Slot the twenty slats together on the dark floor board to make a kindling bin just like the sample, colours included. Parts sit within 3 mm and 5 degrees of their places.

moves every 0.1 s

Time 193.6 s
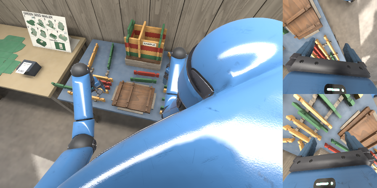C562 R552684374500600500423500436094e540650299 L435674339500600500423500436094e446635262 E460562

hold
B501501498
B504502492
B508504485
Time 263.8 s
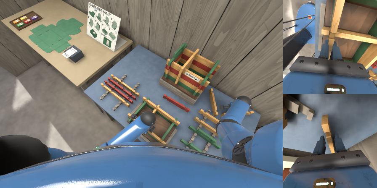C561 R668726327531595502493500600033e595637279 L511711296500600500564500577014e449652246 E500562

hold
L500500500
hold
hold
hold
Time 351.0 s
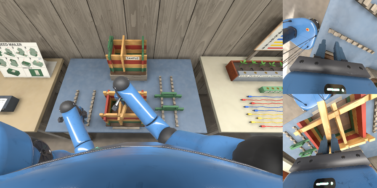C561 R477683329500600501402500519013e531644273 L407716312500600500474500596029e450652245 E500562

R469500506499483500500
R480502503500489500500
R491504502
R498506501
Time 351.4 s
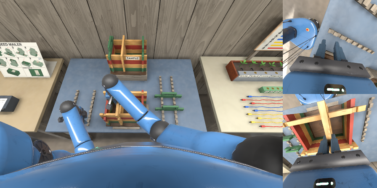C561 R468684331501600499400501501013e524640277 L407716313500600500474500596029e450652245 E500562

R501505500
R501503500 L500500500
R500501500
hold
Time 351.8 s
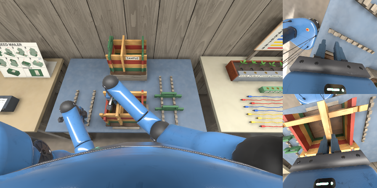C561 R467686331500600500400500501013e524640277 L407716313500600500474500596029e450652245 E500562

hold
R500503499501499500500
R501506499
R501508499
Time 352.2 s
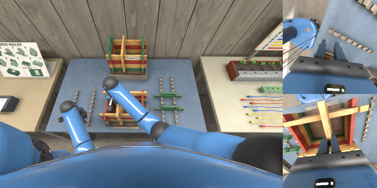C561 R467687331500600500400500500013e525641276 L407716313500600500474500596029e450652245 E500562

R501509500
R500510500500500501500
R500510500
R500509500
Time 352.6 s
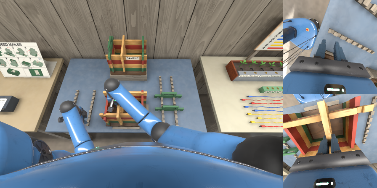C561 R468692331499600500400499500013e525641276 L407716313500600500474500596029e450652245 E500562

R500506500
R500503500
hold
hold
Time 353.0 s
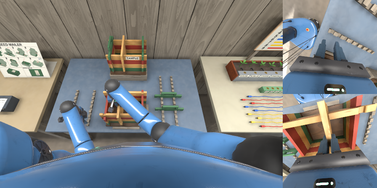C561 R467693331499600500400499500013e525641276 L407716313500600500474500596029e450652245 E500562

R500500500
hold
R500500500500500500500
hold
R500500500500500500515
R500500499
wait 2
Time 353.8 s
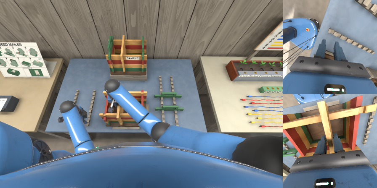C561 R467693331499600500400499500028e525641276 L407716313500600500474500596029e450652245 E500562

R500500500
hold
R500500500
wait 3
R501489500
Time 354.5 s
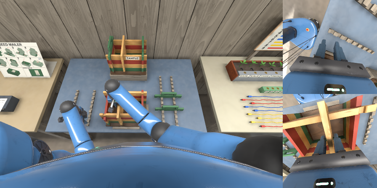C561 R468693331499600500400499500028e525641276 L407716313500600500474500596029e450652245 E500562

R503479501501502500500
R511478505501506500500
R521483508500510500505
R534492514499516500500
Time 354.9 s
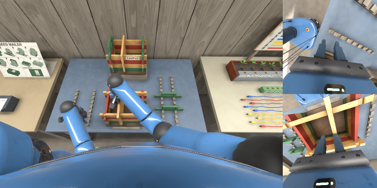C561 R474684334499600501401499512028e528642276 L407716313500600500474500596029e450652245 E500562

R544501519499522499500
R548505520500524499500
R548505520500524500500
R548506520500524500500
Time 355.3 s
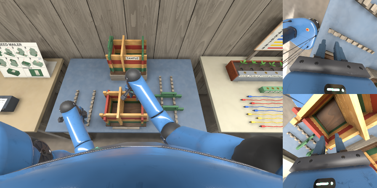C561 R495686343499600500412499547033e536645276 L407716313500600500474500596029e450652245 E500562

R548506520500524500500
R548507520500524499500
R547508521500524499500
R547513520500523500500
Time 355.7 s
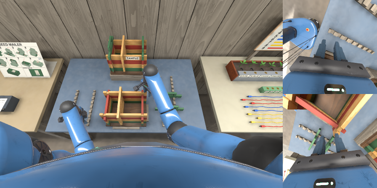C561 R517690352499600500435500576033e544645278 L407716313500600500474500596029e450652245 E500562

R546519519500523500500
R544525519500522499500
R543528519500522499500
R543528518501522499500
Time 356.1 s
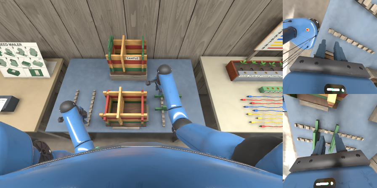C561 R537701360499600499465501594033e550645281 L407716313500600500474500596029e450652245 E500562

R543528518501521499500
R541529518501520500500
R537527516501519500500
R528522512500514499500
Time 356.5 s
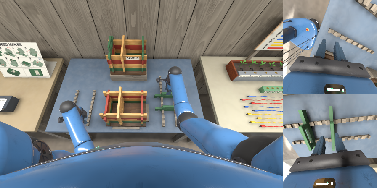C561 R554714367499600499495501600033e555642288 L407716313500600500474500596029e450652245 E500562

R518515508500509499500
R509508504
R503503501501501500500
hold
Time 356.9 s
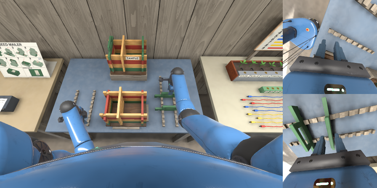C561 R558717369500600500501500600033e557640291 L407716313500600500474500596029e450652245 E500562

hold
hold
hold
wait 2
R500500501
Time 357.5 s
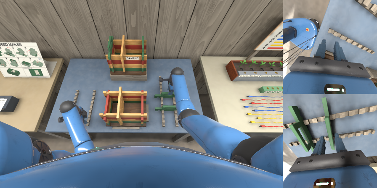C561 R558717369500600500501500600033e557640291 L407716313500600500474500596029e450652245 E500562

hold
hold
hold
R500505501
R500511501500501500500
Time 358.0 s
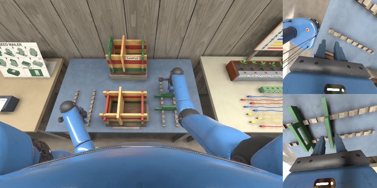C561 R558718369500600500501500600033e557640292 L407716313500600500474500596029e450652245 E500562

R500515501
R500518500
R500515500
R500510500
